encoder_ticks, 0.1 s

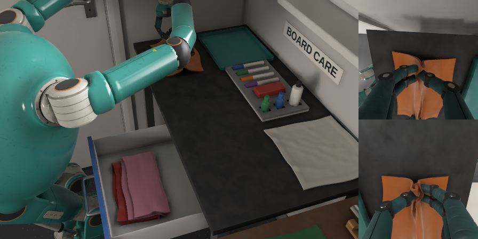R joints 119 28 -75 57 92 -91 -106, 610 11 840, -1 1 -100, -95 32 1, 4, tips 0 -10 143, 12 11 145, -12 11 145. L joints 131 47 -111 53 -58 79 8, 670 193 863, -1 -1 -100, 95 -33 -1, 0, tips 0 7 143, 12 -8 145, -12 -8 145. Torso joints 357. Base. Camera -94 -935 1622, 43 59 -68, 80 -60 -1
3401,2368,1196,2701,3094,1014,837,4,0,-10,143,12,11,145,-12,11,145,3536,2578,790,2647,1386,2947,2137,0,0,7,143,12,-8,145,-12,-8,145,357,0,0,2048

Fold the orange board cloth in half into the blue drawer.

3412,2370,1203,2700,3099,999,838,0,0,8,134,12,-3,139,-12,-4,139,3545,2579,793,2642,1388,2962,2135,0,0,-9,134,12,6,139,-12,4,139,357,0,0,2048
